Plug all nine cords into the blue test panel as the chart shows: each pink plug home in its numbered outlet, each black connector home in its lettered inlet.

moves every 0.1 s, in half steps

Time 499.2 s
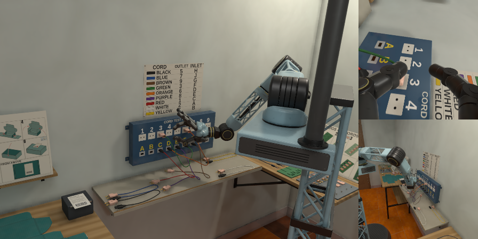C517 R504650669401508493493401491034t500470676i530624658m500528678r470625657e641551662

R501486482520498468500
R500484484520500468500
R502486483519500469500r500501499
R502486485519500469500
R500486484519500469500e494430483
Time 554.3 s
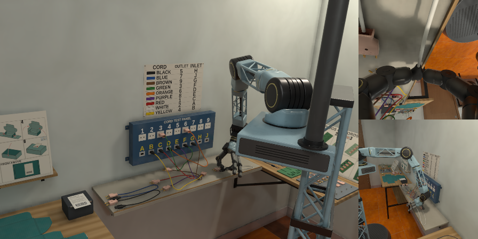C517 R579712692467583455568488428015t500479658i530597676m500517660r470595677e584554666

hold
R499496497i500498501r500499500
R494474490500504500500
R486448481501508503500
R479426472501512503500t500507496i500499500m500490495
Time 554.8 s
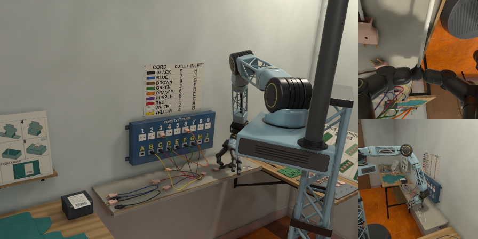C517 R577705689465583457565489425015t500479658i530595677m500517660r470594677e584548666

R475414466499514502500t500506497m500491496
R472408464499516502500t500508496m500489494e499396477
R473408462499514502500t500509495m500487493e504396472
R475408463499514502500t500510494m500485491e501402469
R473410462498516504500t500512494m500482490
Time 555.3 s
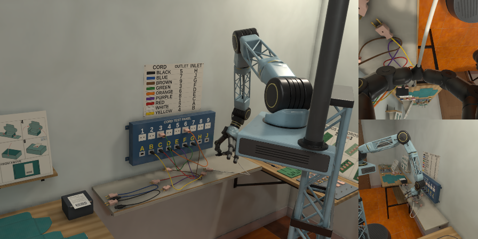C517 R570680679458583463554490416014t500479658i530594676m500517660r470594677e583520659

R464416457498520504500t500513492m500480488
R457424449499524502500
R447440443499530502500t500515492m500478487
R438454438499534502500
R434464434499536502500
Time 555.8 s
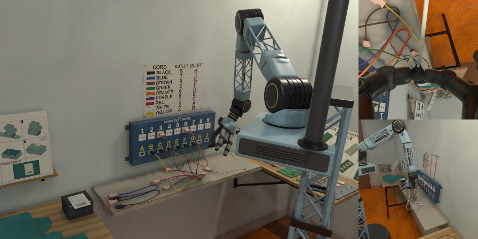C517 R555663665448582477529491405014t500479658i530594676m500517660r470594677e583497648

R432468433499536502500
R432472433499538502500
R433474435500538500500e520458472
R439476441500534500500e518464476
R447476448499530502500e495472477
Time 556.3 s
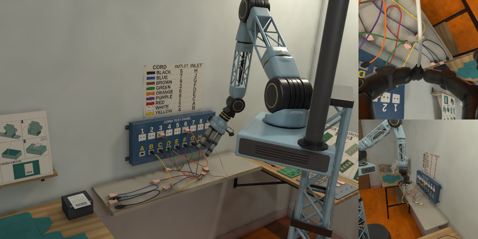C517 R538656649443582496495491401014t500479658i530594676m500517660r470594677e585485639

R445480451499526502500e468478475
R437486453500526500500
R432488453500526500500
R424494456500524500500
R415500460500522500500
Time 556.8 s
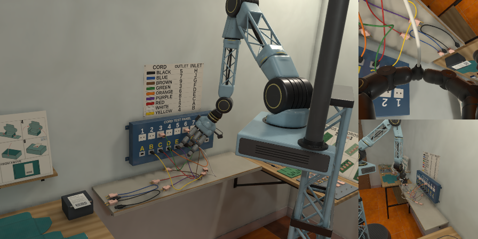C517 R519653637444582509472491404014t500479658i530594676m500517660r470594677e569480631

R406504464500522500500
R403506465500520500500
R403506465500520500500
R403506465500520500500
R402506466502520501500
